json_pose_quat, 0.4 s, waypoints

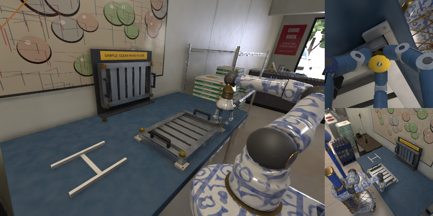R 303 -349 917, 1 1 -100, -52 85 0, 20, tips 0 -18 146, 18 4 146, -13 11 146. Base. Camera 73 455 1301, 59 -70 -39, -74 -66 7
{"arm": {"position": [0.303, -0.349, 0.917], "rotation": [0.004, -0.270, 0.963, 0.002], "gripper": 0.020, "thumb": [0.000, -0.018, 0.146], "index": [0.018, 0.004, 0.146], "middle": [-0.013, 0.011, 0.146]}, "base": [0.000, 0.000, 0.000]}

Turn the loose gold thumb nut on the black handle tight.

{"arm": {"position": [0.304, -0.347, 0.918], "rotation": [0.002, 0.152, 0.988, 0.004], "gripper": 0.004, "thumb": [0.000, 0.002, 0.136], "index": [-0.014, 0.000, 0.128], "middle": [0.007, -0.011, 0.129]}}
